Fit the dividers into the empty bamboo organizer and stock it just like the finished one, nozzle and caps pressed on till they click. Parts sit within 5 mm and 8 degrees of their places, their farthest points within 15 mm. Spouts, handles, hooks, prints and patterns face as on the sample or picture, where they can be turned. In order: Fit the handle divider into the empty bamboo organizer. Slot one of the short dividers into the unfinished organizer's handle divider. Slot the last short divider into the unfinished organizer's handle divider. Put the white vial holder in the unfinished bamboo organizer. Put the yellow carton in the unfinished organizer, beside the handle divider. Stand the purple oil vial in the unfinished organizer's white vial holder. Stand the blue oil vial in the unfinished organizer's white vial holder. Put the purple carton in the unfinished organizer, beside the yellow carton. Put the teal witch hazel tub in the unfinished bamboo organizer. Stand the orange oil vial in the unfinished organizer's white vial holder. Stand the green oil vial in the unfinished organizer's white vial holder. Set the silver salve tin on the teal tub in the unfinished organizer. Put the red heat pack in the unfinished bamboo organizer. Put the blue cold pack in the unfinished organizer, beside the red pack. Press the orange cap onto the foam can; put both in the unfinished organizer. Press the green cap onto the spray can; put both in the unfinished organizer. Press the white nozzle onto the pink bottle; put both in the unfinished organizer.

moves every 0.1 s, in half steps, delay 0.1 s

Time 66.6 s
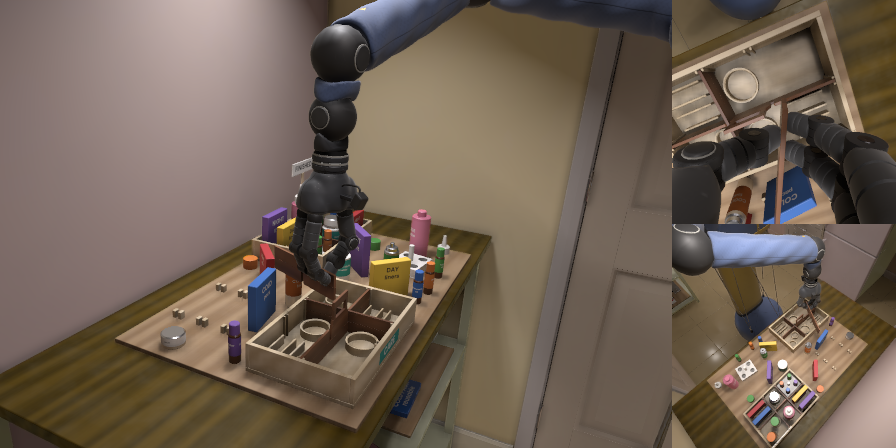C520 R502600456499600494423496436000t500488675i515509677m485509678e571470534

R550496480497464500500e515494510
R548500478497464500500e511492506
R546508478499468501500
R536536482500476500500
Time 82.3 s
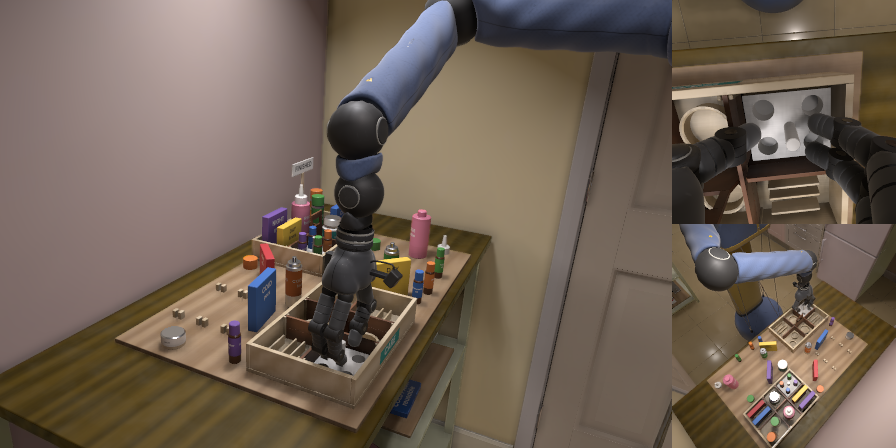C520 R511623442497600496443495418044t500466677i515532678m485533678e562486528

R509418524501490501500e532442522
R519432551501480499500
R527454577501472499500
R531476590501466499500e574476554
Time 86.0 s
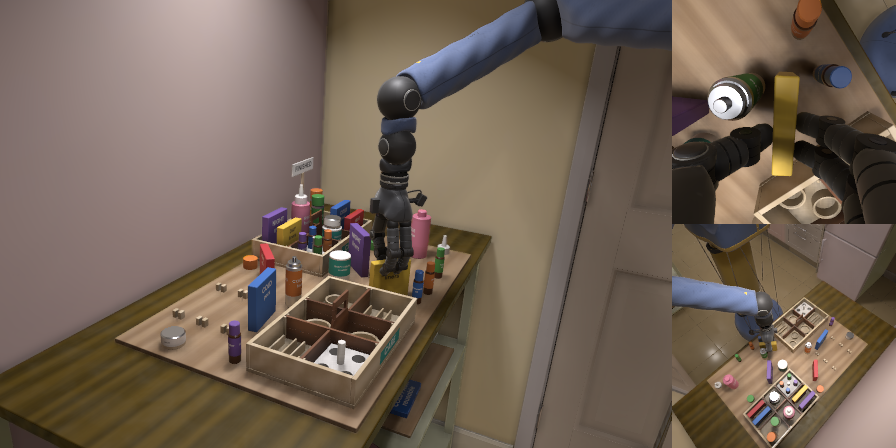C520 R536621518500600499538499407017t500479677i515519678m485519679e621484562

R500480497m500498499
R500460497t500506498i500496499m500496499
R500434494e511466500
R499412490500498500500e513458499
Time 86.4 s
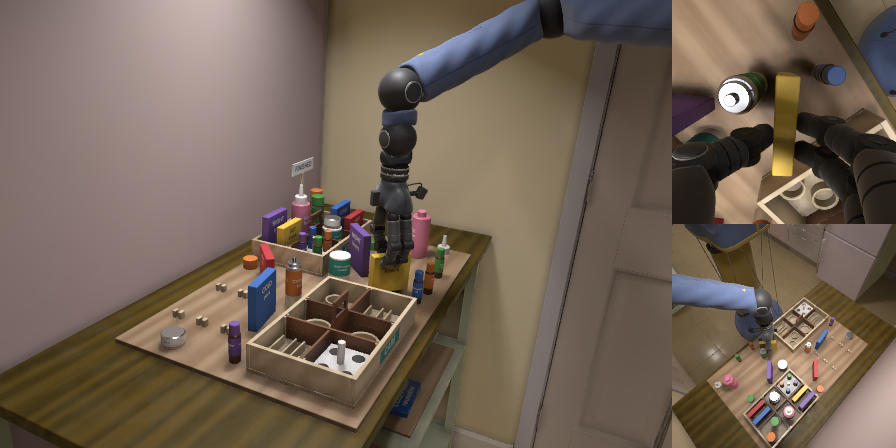C520 R536614518500600499538499407016t500480677i515519678m485519679e623480562

R493398484500496500500e510452496
R488400476501494499500
R473420454501488499500
R459444431499482499500
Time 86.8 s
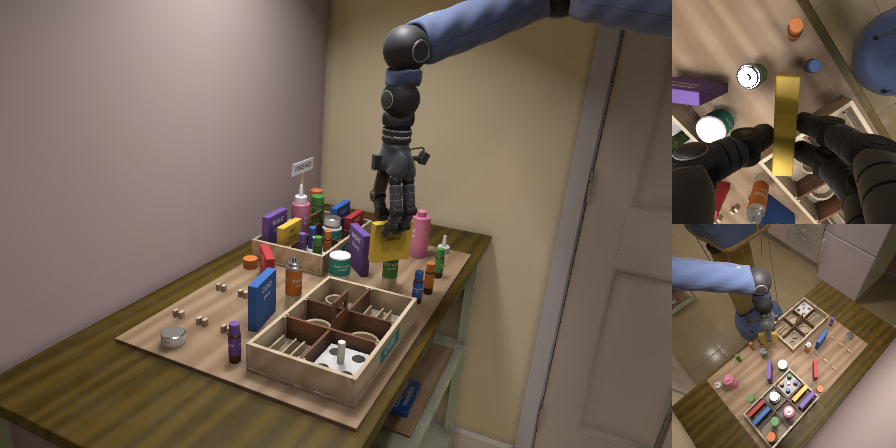C520 R534595514499600500541500409016t500480677i515519678m485519679e624472561

R451472417499476499500e421478470
R444490410500474500500e411484466
R444496407500474500500e413492465
R448496409500474500500e416496462
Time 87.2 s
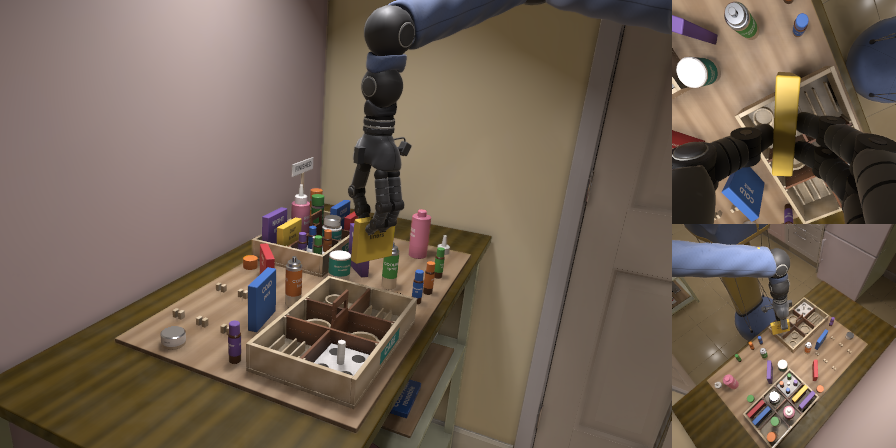C520 R522590496500600500557500418016t500480677i515519678m485519679e608466555

R449496407500474500500e416500459
R446498407499474501500e419500456
R445498409499476501500e419500450
R446496407499476501500e420498446
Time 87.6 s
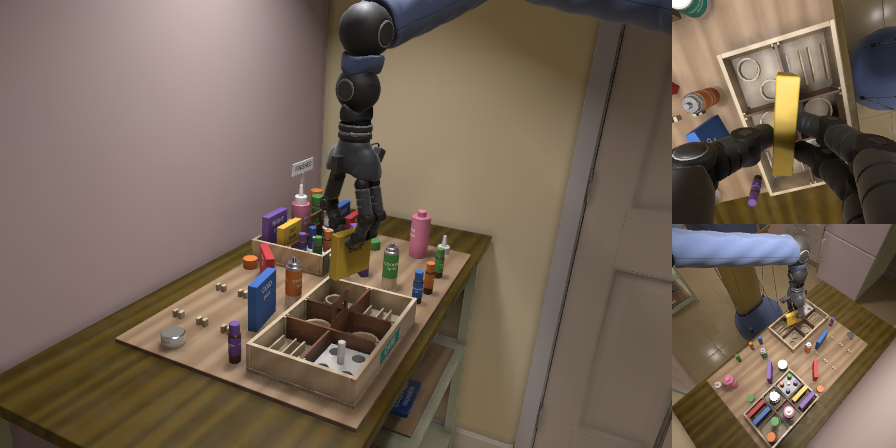C520 R509590474500600499574499432016t500480677i515519678m485519679e583464542

R446496407500474500500
R446498410501474501500
R448510411500476503500
R455526419499478501500
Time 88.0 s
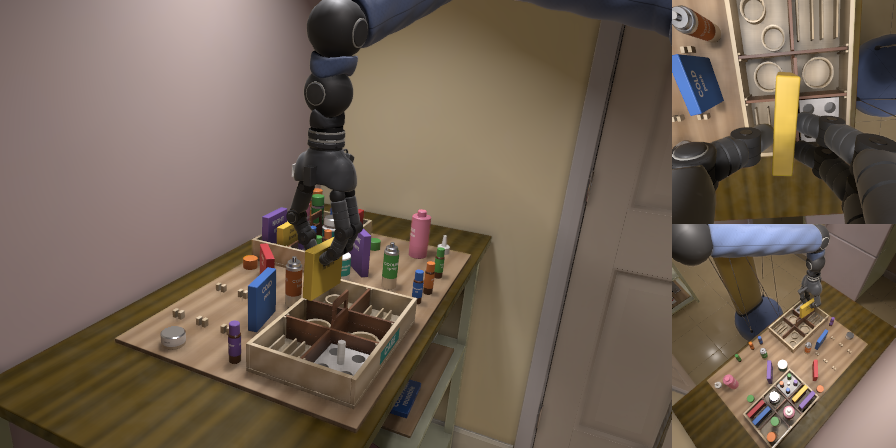C520 R497591454500600499585500448016t500480677i515519678m485519679e566465528

R468550441499484501500e447534457
R481566466499490501500
R493560484
R499540496
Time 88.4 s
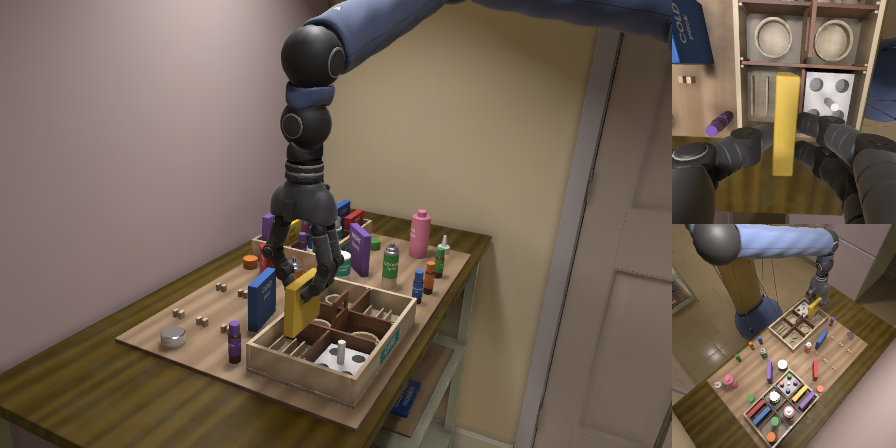C520 R492603446501600499589499455016t500480677i515519678m485519679e557470521

R503518497500500503500
hold
hold
hold
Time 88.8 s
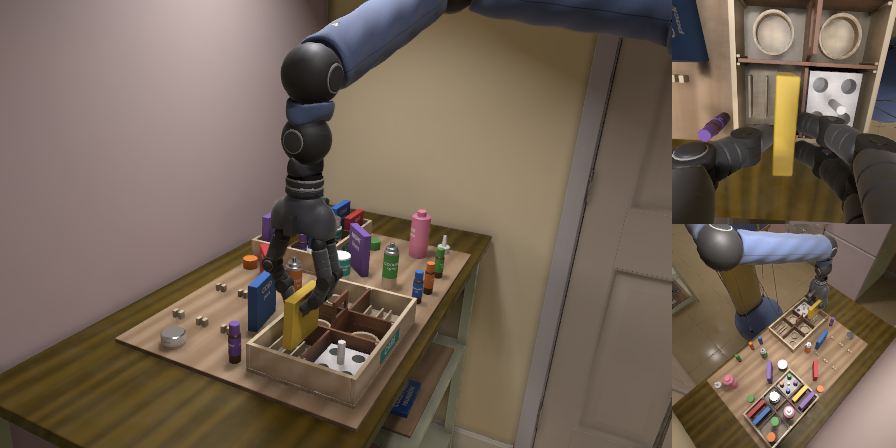C520 R492607446499600499589500455016t500480677i515519678m485519679e556474521

R501514499501500496500
R500530500502500493500
R500534497
R500530497
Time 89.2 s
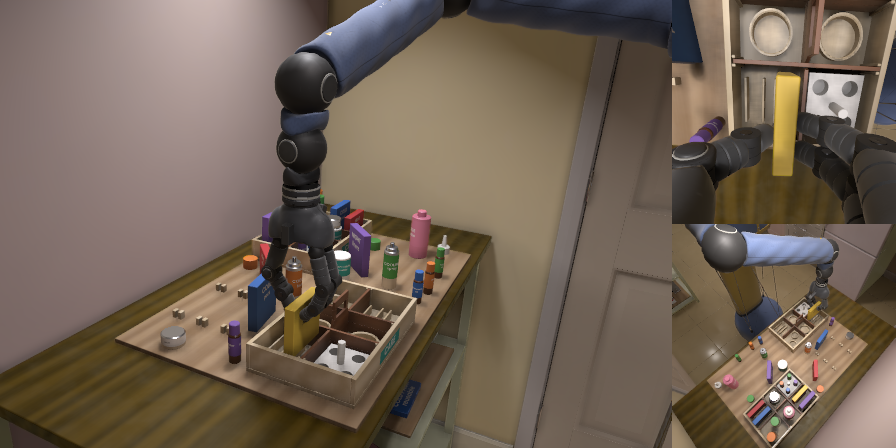C520 R492611446503600499589497455016t500480677i515519678m485519679e554477519

R503526497
R503524497e496518499
R501522499e494512494
R500518497e496514496
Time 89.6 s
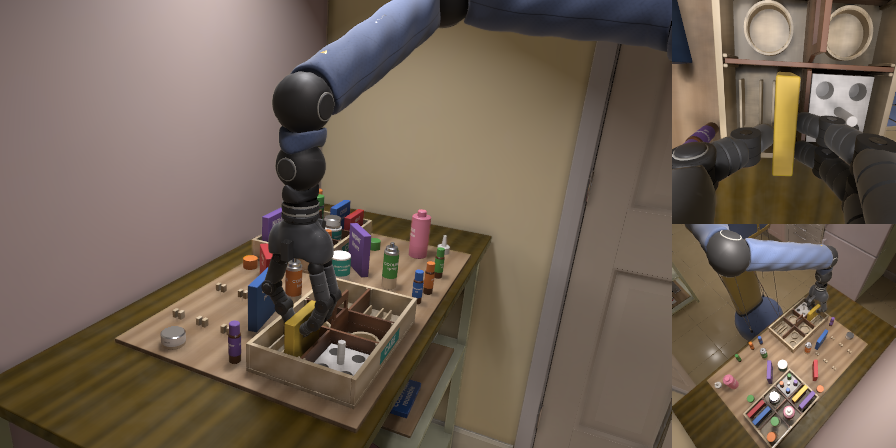C520 R492618446503600499589497455016t500480677i515519678m485519679e553481518

R500510497
hold
hold
hold
Rt500502499i500498499m500498499
